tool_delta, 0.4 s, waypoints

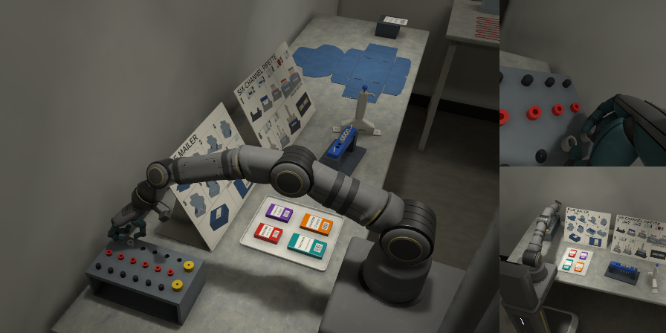R -289 882 793, 0 100 0, -98 0 -22, 12, tips 14 22 90, 14 57 92, 5 36 62. Base. Camera 991, 1 63 78, 100 -2 0

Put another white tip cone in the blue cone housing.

R501499517t500500500i500500500m500500500
